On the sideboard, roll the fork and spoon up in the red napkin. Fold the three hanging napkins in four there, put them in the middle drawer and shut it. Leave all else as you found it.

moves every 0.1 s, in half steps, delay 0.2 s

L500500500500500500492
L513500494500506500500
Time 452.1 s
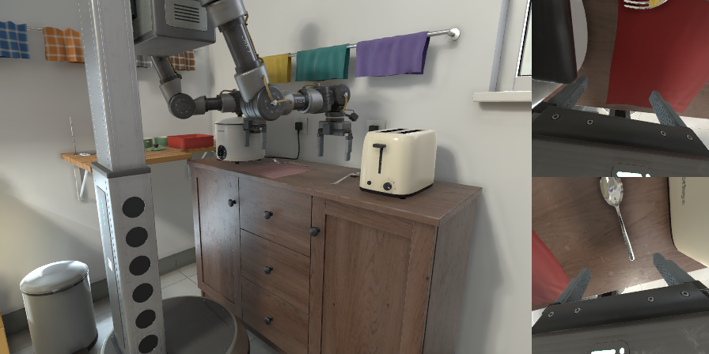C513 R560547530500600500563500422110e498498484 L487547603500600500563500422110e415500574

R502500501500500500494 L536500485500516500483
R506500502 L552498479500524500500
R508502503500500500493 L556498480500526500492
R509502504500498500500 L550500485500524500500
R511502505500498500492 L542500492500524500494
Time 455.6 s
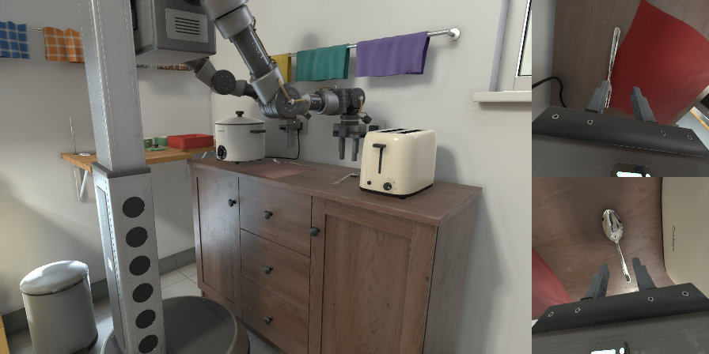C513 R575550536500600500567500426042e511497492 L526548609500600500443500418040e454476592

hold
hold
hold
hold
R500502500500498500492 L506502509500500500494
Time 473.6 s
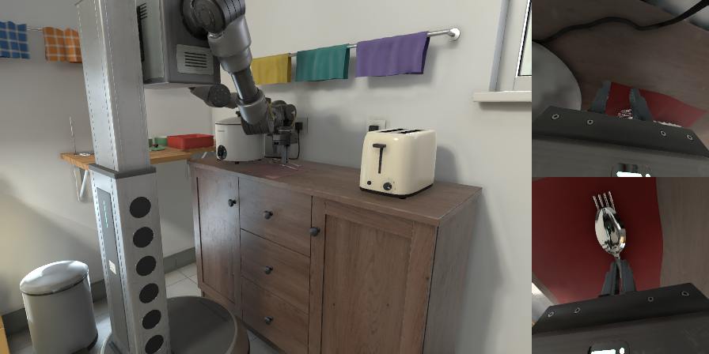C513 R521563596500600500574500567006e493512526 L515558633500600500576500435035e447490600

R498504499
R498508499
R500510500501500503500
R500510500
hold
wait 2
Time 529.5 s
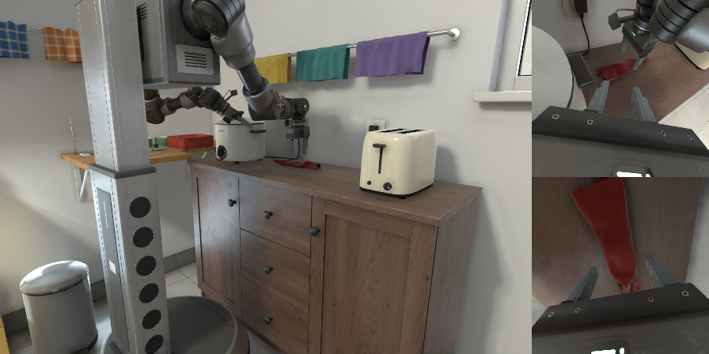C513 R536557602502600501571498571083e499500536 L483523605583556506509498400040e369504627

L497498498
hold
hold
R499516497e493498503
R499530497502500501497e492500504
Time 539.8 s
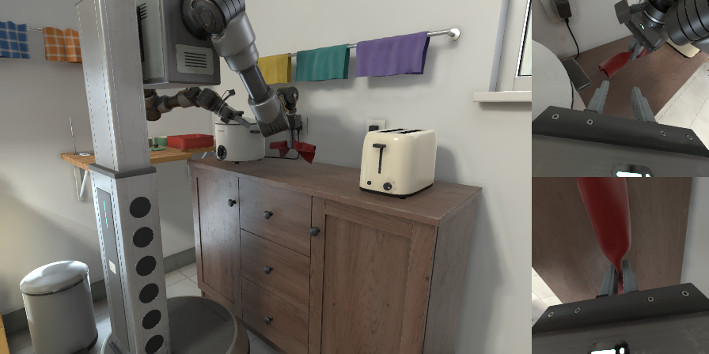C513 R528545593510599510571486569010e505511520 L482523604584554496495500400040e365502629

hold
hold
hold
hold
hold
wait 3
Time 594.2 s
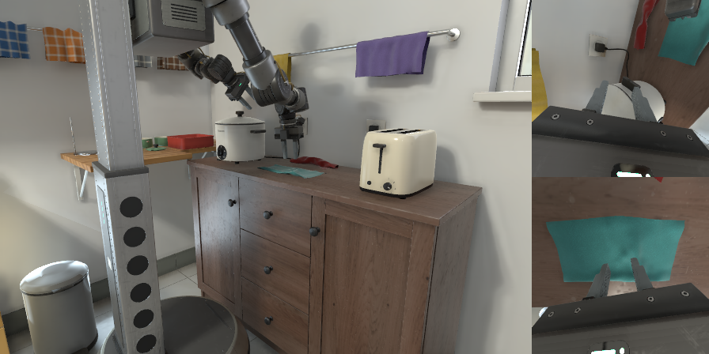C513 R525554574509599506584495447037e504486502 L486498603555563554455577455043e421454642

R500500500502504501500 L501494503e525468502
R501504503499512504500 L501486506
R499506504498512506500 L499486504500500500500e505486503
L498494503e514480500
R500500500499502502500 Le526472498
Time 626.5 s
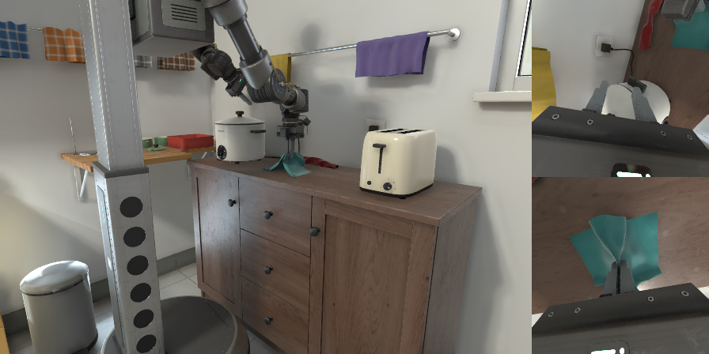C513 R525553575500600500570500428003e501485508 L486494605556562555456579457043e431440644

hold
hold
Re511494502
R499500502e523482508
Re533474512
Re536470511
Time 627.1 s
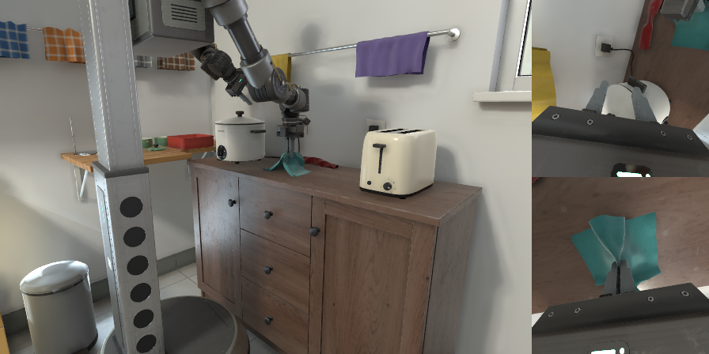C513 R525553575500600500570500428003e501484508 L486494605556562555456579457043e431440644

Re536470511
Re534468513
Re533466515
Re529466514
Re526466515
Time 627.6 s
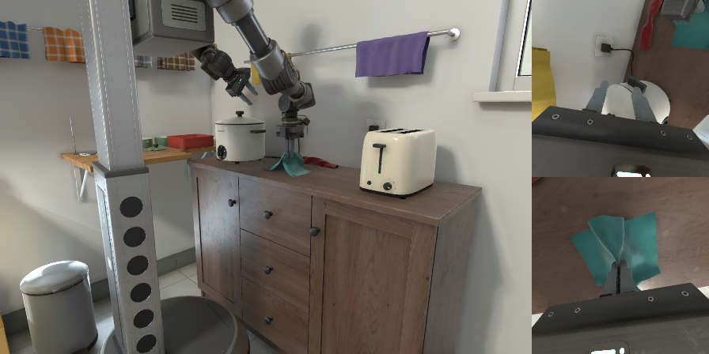C513 R524553575500600500570500428003e510477512 L486494605556562555455579457043e431440644

Re523466515
Re520468513
Re517468514
Re516470513
Re516470513
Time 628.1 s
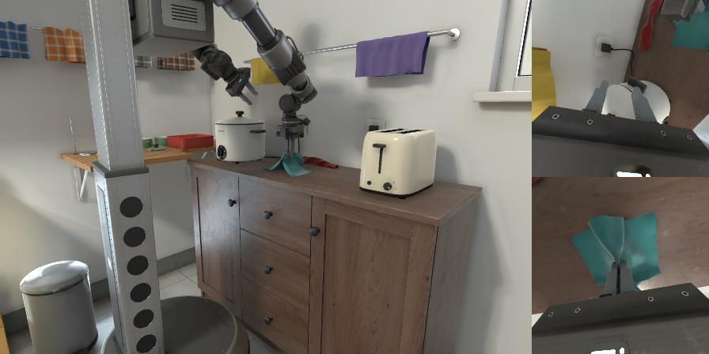C513 R524553575500600500570500428003e517468515 L486494605556562555456579457043e431440644

Re513470513
Re515462517
Re512466515
Re508472513
R500498500e509470511
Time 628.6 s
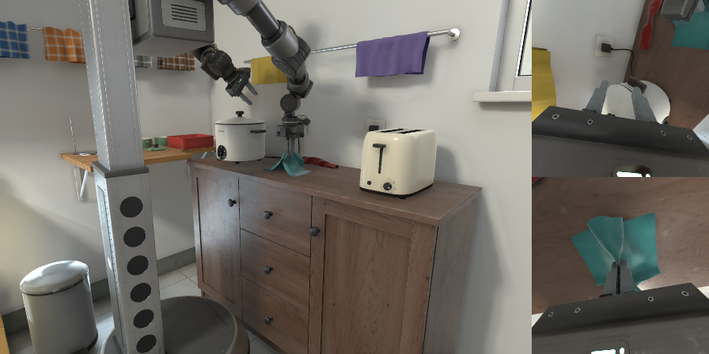C513 R525553575500600500570500428003e521459520 L486494605556562555456579457043e431440644

Re508470513
R500492500e511468509
R500468500500496500500e523466498
R499444497500494500500e537462488
R502434494500494500500e539460485
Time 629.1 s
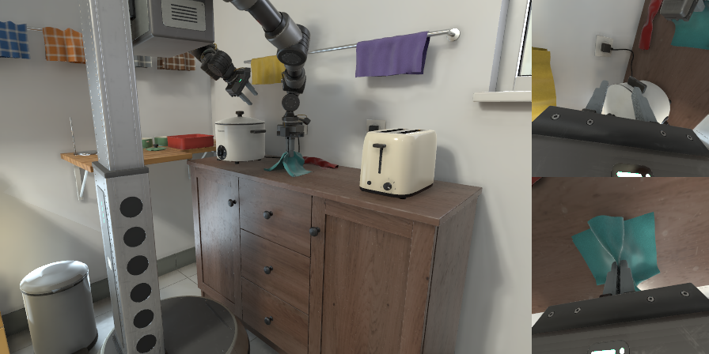C513 R525552575500600500570500429003e523453523 L486494605556562555456579457043e431440644

R502436494500494500500e534458489
R501444491499494502500e528460490
R499452490499494502500
R502462489500494500500
R503472488500492500500
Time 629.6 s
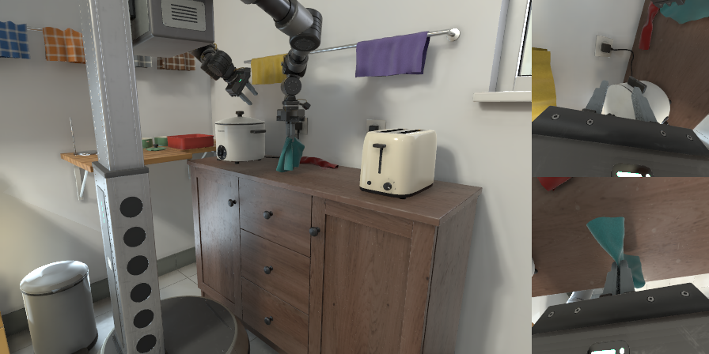C513 R525535573500600500574500433003e533441519 L486494605556562555456579457043e431440644

R507482483499480502500
R507488476499468502500
R508492467499464502500
R510492459499464502500
R514492449498464503500
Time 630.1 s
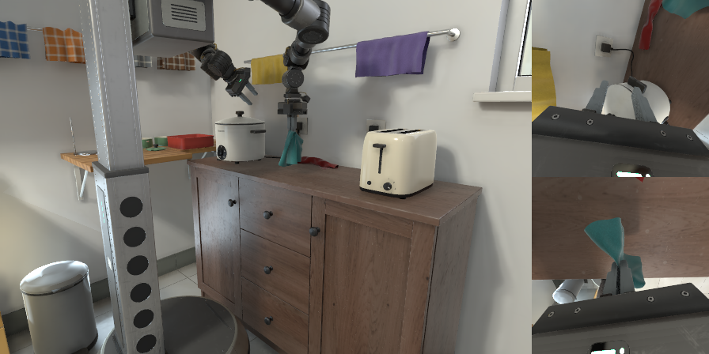C513 R526530569500600500585500447003e538438515 L486494605556562555456579457043e431440644

R516494443499464504500
R517496437501464503500e536482449
R517494434499464502500e533480450
R516494432499464502500
R516496429499462502500
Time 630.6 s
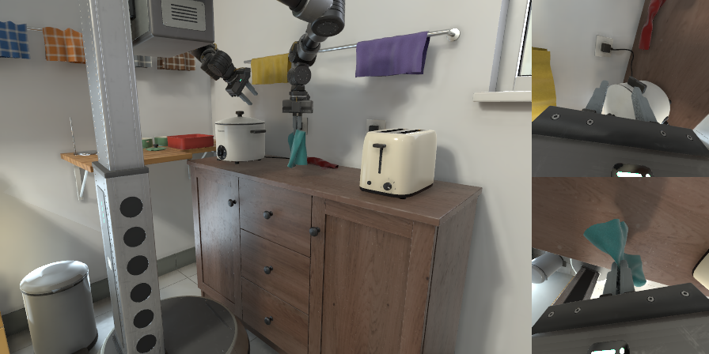C513 R530528554498600499598502478003e546434504 L486494605556562555456579457043e431440644

R516498432499464502500
R514498432498464503500
R511498436498464503500
R510498437499464502500
R506500437499468504500
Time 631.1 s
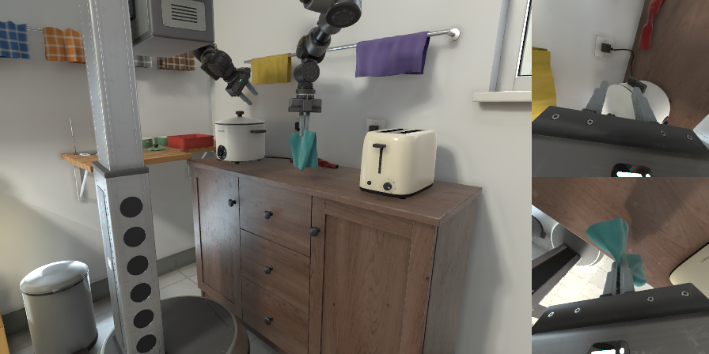C513 R534527536496600497599504513003e554431488 L486494605556562555456579457043e431440644

R502502435498472506500
R500504431498472506500e511492447
R500506428499472504500e509490446
R498508427499472504500
R494510429497474505500e504508440
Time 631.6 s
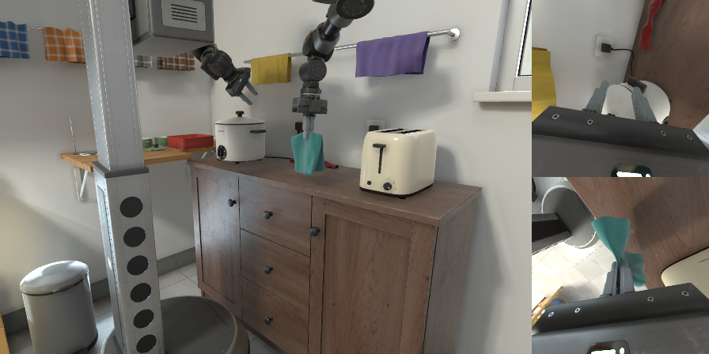C513 R535528518494600495591508541003e558429474 L486494605556562555456579457043e431440644

R494512433497474505500
R493512445498472506500
R493512457498472506500
R491516470499476504500
R490522482498486503500
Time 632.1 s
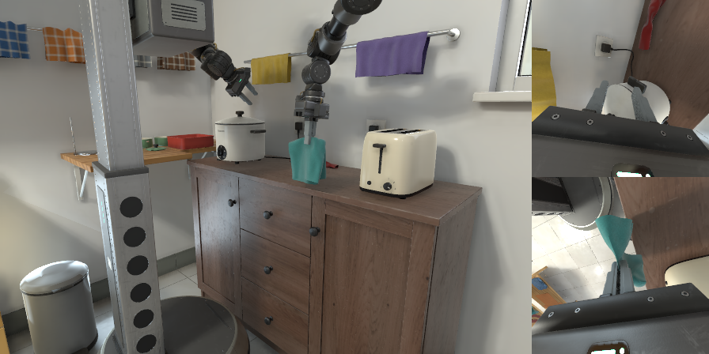C513 R534531501491599492577513563003e558430459 L486494604556562555456579457043e431440644

R491528489
R493538493496498502500
R494548494
R495554497499500502500
R497552498499502502500
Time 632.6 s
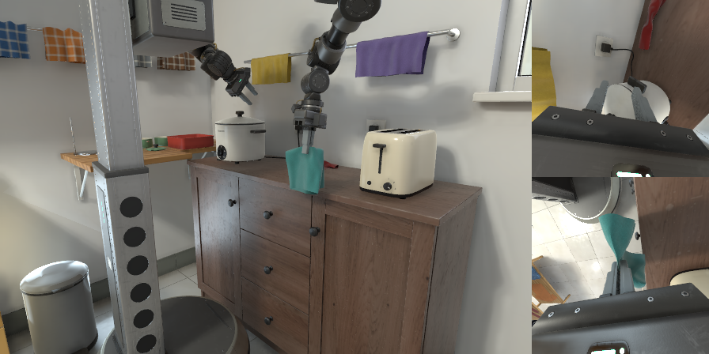C513 R532539497488599488570516569003e557434458 L486494605556562555456579457043e431440644

R498532499
hold
hold
hold
hold
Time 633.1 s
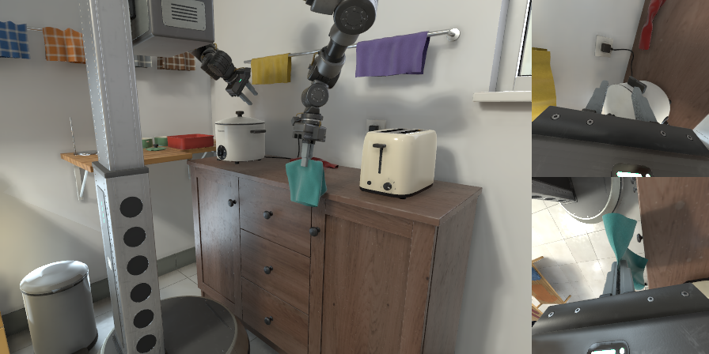C513 R531548496488598488571518569003e555441460 L486494605556562555455579457043e431440643

hold
hold
hold
R480504480
R462510463
R469518470e497512483
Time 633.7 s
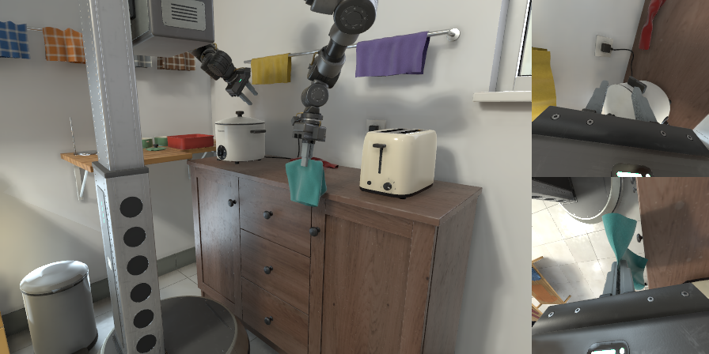C513 R530548495488598488571517569003e555441458 L486494605556562555456579457043e431440644

R489524488e497510501
R502532501
R503536507
R502524504
R500508500
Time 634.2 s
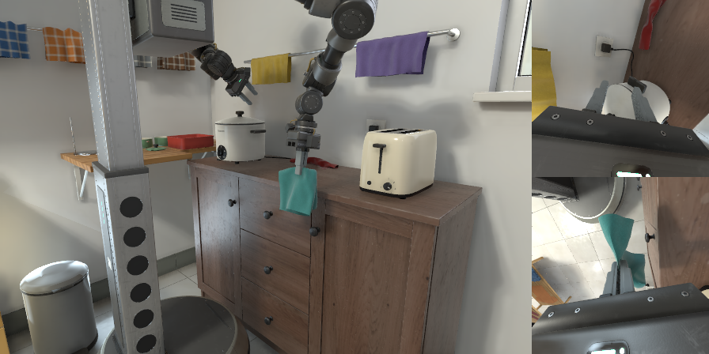C513 R526554491488598488571517569003e554445457 L486494605556562555456579457043e431440644

hold
hold
hold
hold
R486492486
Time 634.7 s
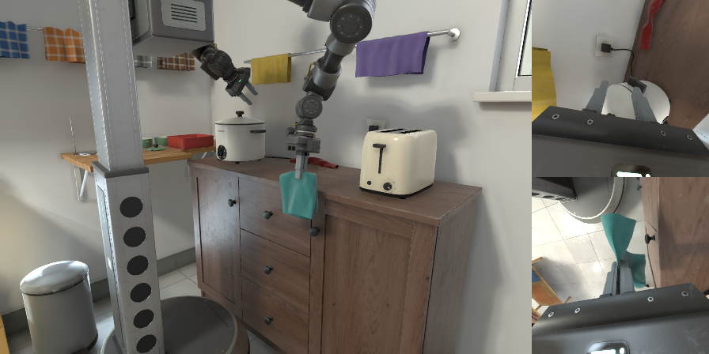C513 R526556491488598488571517569003e553447458 L486494604556562555456579457043e431440644

R475486476
R498496496
R520508520
R506502506
R479492481
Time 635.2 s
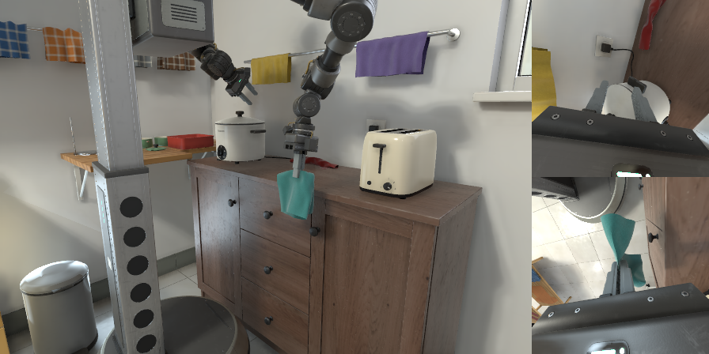C513 R526555490488599488571517569003e553447457 L486493604556562555456579457043e431440644

R494498494
R520508520
R516508515
R495504497
R489502488
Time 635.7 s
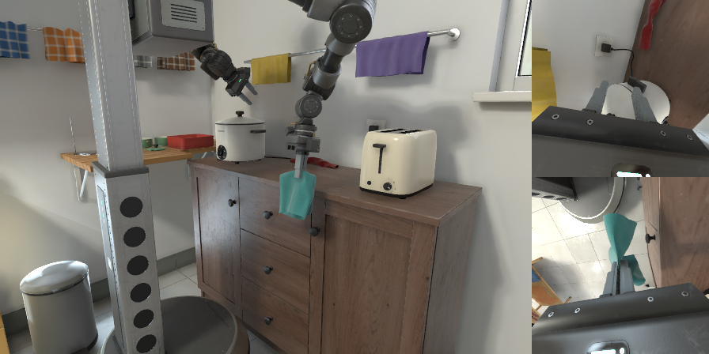C513 R526556491488599488571517569003e553447457 L486493604556562555456579457043e431440644

hold
hold
hold
hold
hold
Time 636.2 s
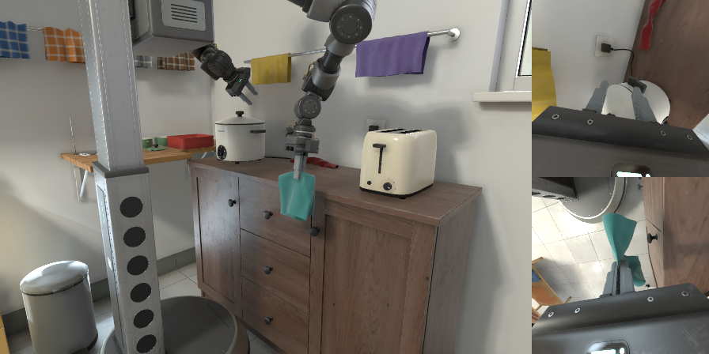C513 R525556490488598488571517569003e553447456 L486494604556562555456579457043e431440644

hold
hold
hold
hold
hold
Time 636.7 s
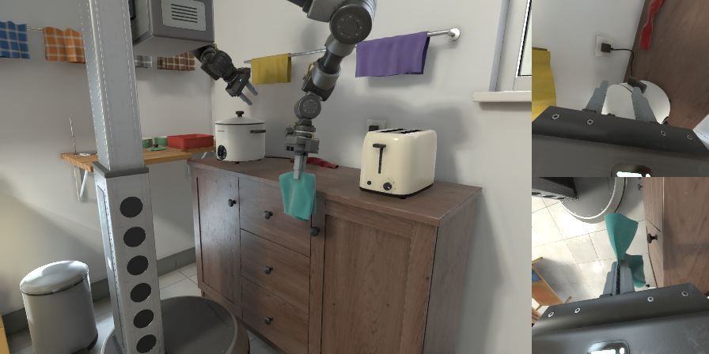C513 R525556490488598488571517569003e553447456 L486494605556562555456579457043e431440644

hold
hold
hold
hold
hold
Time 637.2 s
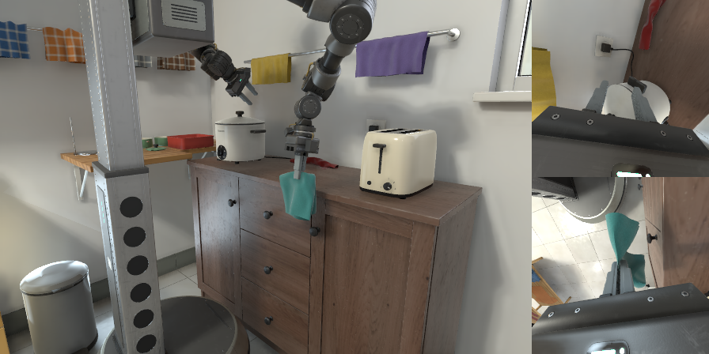C513 R525556490488598488571517569003e553447456 L486494605556562555456579457043e431440644

hold
hold
hold
hold
hold
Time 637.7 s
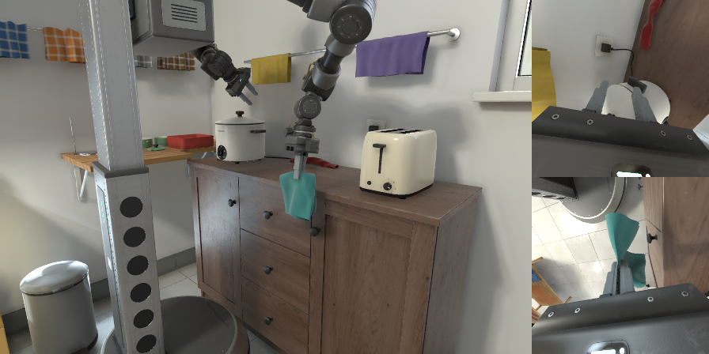C513 R525556490488598488571517569003e553447456 L486494605556562555456579457043e431440644

hold
hold
hold
hold
hold
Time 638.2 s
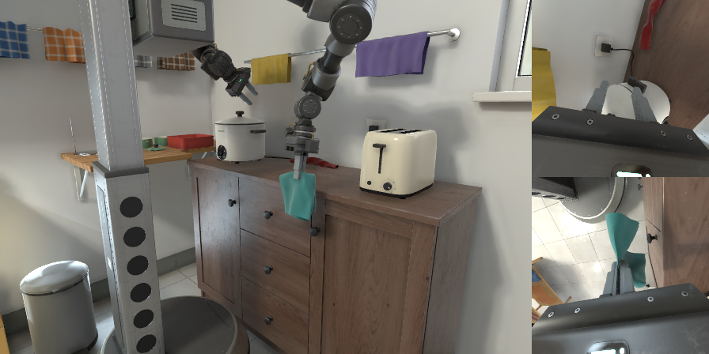C513 R525556490488598488571517569003e553447456 L486494605556562555456579457043e431440644

hold
hold
hold
hold
hold
L502504494497500498500
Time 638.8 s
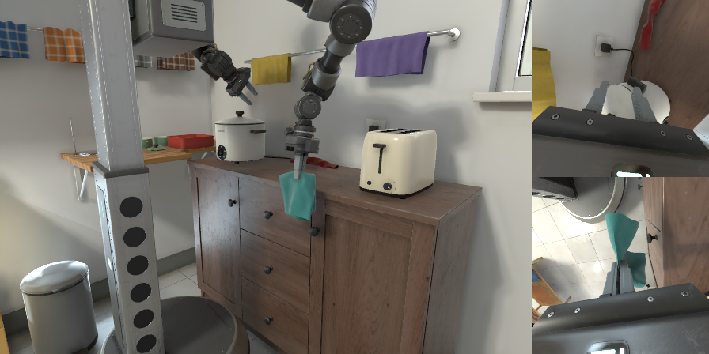C513 R525556490488598488571517569003e553447456 L486494605556562555456579457043e431440644

L508514481491504496500
L515526467483506493500e486532496
L521536454475508491500e478546493
L522542441467512488500e469556489
L526544428459514485500e463564487
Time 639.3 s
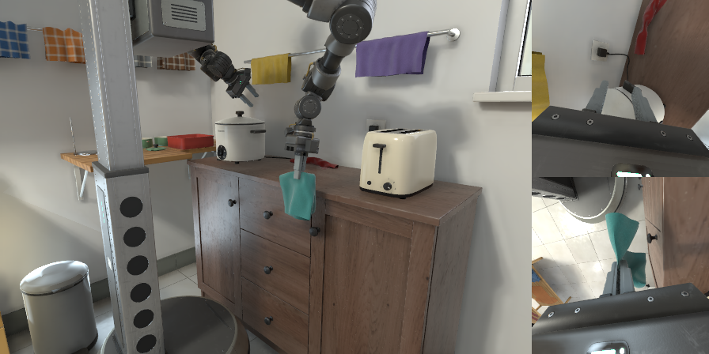C513 R525556490488598488571517569003e553447456 L488497601559564549457577453043e430443643

L527546419454514482500e454572482
L526542417451512480500e447574479
L522536416448510477500e436576474
L518530418446510474500e427578469
L512524427447508472500e421576464
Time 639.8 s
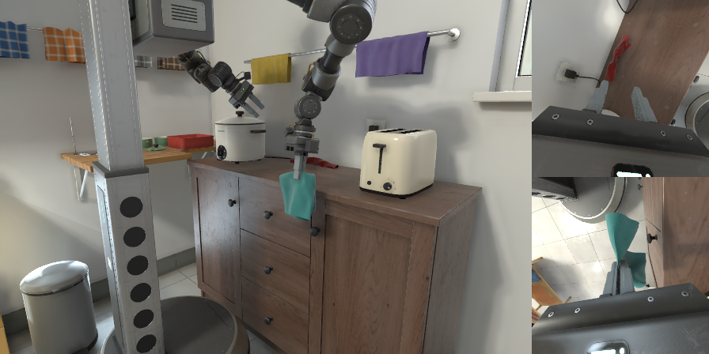C513 R525556490488598488571517569003e553447456 L495508582572567518460561431043e420461638

L505516438448506473500e414570463
L496512452451504472500e411560460
L487510462453502474500e409552459
L480506472457500474500e412544459
L473504482463498476500e418536460
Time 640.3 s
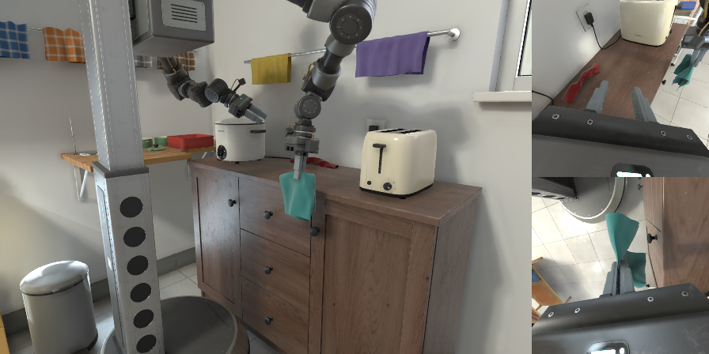C513 R525556490488598488571517569003e553447456 L498514564586549485467531411043e400480629

L471504490469498477500e424528462
L469504496473498480500e432520465
L471504500479498484500e444514473
L474502500483498489500e455510477
L480502501487498491500e466506482
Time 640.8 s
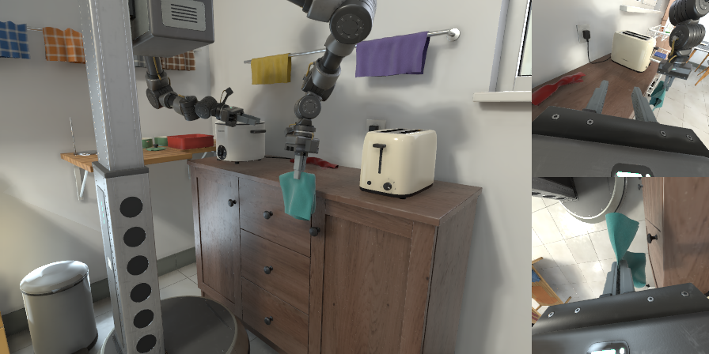C513 R525556490488598488571517569003e553447456 L491516559594523474472507404043e379489618

L487500501493500493500e481502490
hold
hold
hold
R499460502504498498500e510472492
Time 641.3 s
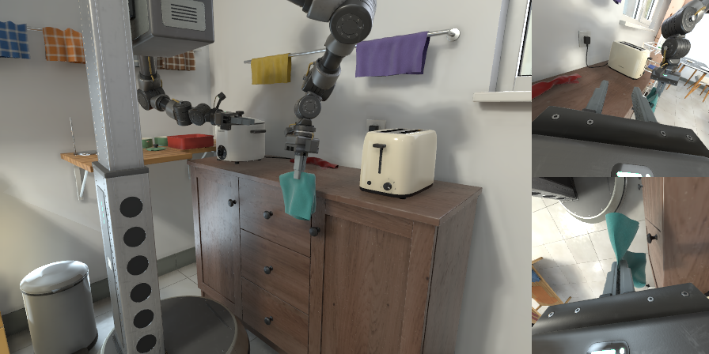C513 R525556490488598488571517569003e553447456 L487516559595514473473500404043e372490615

R499422504507496493500e519448479
R500406507508498491500e519442479
R499410509508498491500e515446484
R501416513507498493500e514448490
R502422516507498493500e511452498
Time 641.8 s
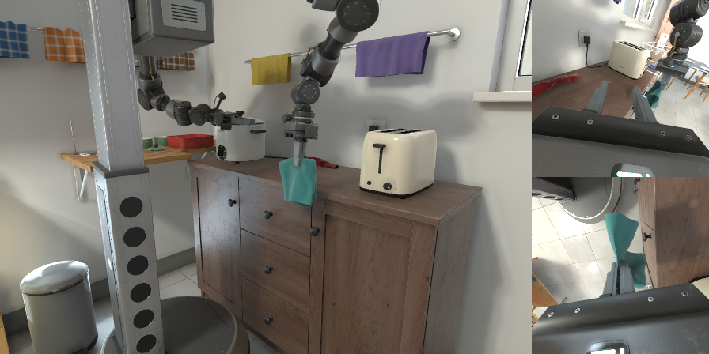C513 R525543491492599492570511570003e556439453 L487516559595514473473500404043e372490615

R501426517507498493500e511452502
R500432519507496493500
R500438522506492494500
R500442526503486495500
R499444531503484495500
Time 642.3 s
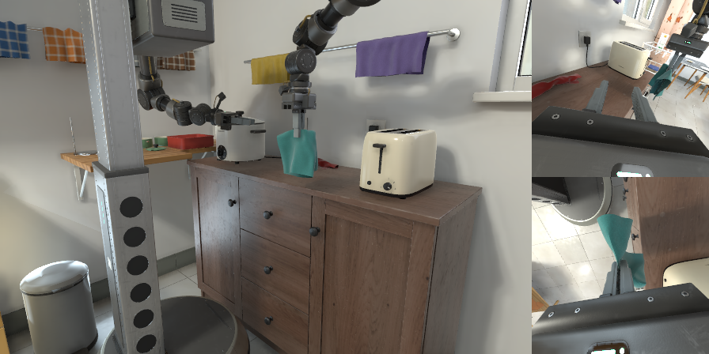C513 R525522495499600499569501572003e559426452 L487516560595514473473500404043e372490615

R497446537503484495500e506444545
R497448544502484494500e504434560
R499448549502482494500e499440564
R497450555502484497500
R497452558502484497500
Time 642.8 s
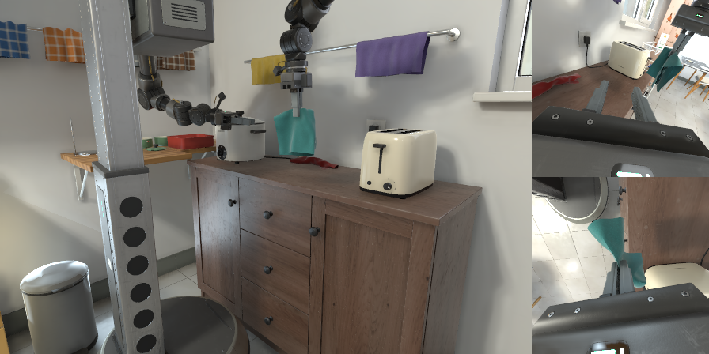C513 R525507504504600503558495581003e560413463 L487516559595514473473500404043e372489614

R499454564503484495500e489452557
R496458567503484495500e483440566
R495460573503484495500e479444565
R496464579503484495500
R496468582503484495500
